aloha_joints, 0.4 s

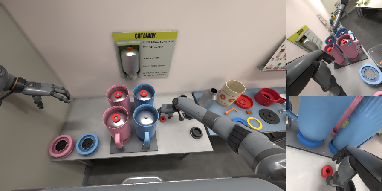R joints 29 34 -51 62 86 -40 -62, 544 -180 65, -1 0 -100, 40 92 0, 52, tips 17 13 123, 27 81 125, 6 81 124, -13 40 66. L joints 4 57 10 101 92 -90 -60, 479 407 378, 1 0 -100, -32 95 0, 96, tips 17 13 122, 29 -106 123, 6 -107 125, -18 -107 121. Torso joints 802. Base. Camera 125 -4 869, 61 -3 -79, -5 -100 0
[0.066, 0.994, 0.172, 1.770, 1.604, -1.579, -1.055, 1.00, 0.017, 0.013, 0.122, 0.029, -0.106, 0.123, 0.006, -0.107, 0.125, -0.018, -0.107, 0.121, 0.509, 0.590, -0.896, 1.088, 1.504, -0.697, -1.081, 0.54, 0.017, 0.013, 0.123, 0.027, 0.081, 0.125, 0.006, 0.081, 0.124, -0.013, 0.040, 0.066, 0.802, 0.000, 0.000, 0.000]

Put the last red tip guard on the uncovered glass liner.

[0.067, 0.993, 0.171, 1.769, 1.604, -1.579, -1.056, 1.00, 0.017, 0.013, 0.122, 0.029, -0.106, 0.123, 0.006, -0.107, 0.125, -0.018, -0.107, 0.121, 0.504, 0.569, -0.897, 1.061, 1.494, -0.668, -1.078, 0.54, 0.017, 0.012, 0.123, 0.027, 0.081, 0.125, 0.006, 0.081, 0.124, -0.013, 0.041, 0.066, 0.802, 0.000, 0.000, 0.000]
